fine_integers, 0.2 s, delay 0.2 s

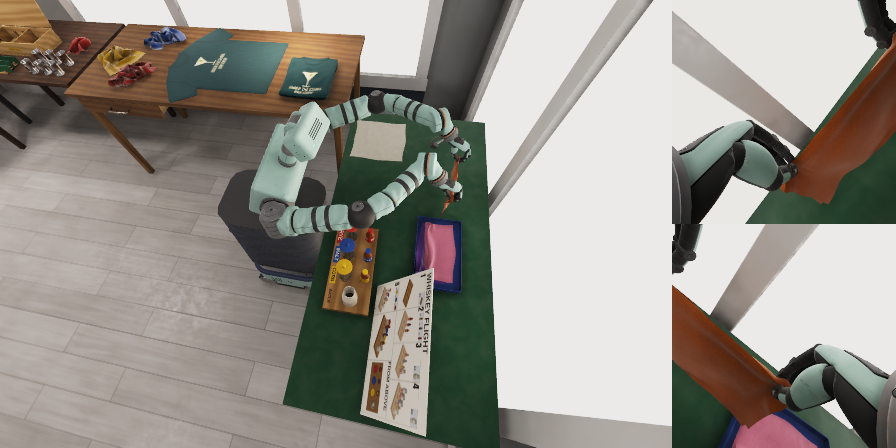R 744 6 158, 12 -2 -99, 98 -16 12, 0, tips 13 38 102, 18 48 105, 4 46 104. L 772 197 157, 13 -2 -99, -98 16 -13, 0, tips 13 -34 102, 17 -46 104, 4 -47 104. Base. Camera 510 -693 1129, -15 46 -87, 98 20 -6
74366,605,15821,23251,19707,1271,0,1331,3767,10234,1809,4820,10471,390,4610,10423,77242,19737,15716,-19724,23271,-1502,0,1323,-3436,10236,1712,-4638,10405,373,-4675,10403,0,0,0

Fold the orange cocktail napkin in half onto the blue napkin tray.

75924,-3663,15900,22587,19462,2016,0,1417,4697,9829,1734,3920,10131,364,4349,10290,77807,15470,15945,-19553,22699,-2400,0,1413,-4339,9910,1732,-3930,10177,381,-4429,10296,-1,10,-1
